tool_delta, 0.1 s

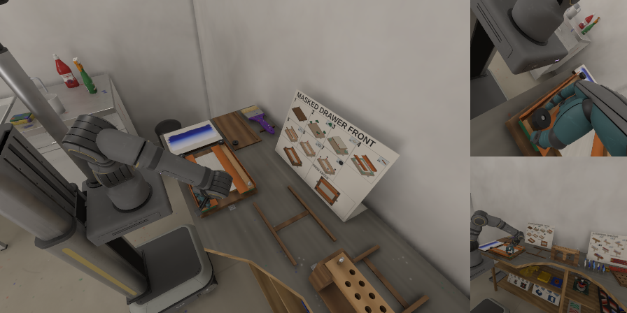R -146 640 418, 0 100 0, -67 0 74, 25, tips 11 14 104, 12 66 105, 6 37 58. Base. Camera 703, -4 71 71, 100 5 0

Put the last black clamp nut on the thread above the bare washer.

R500500485500500496499t502500500i500499500m499500504 B500500500
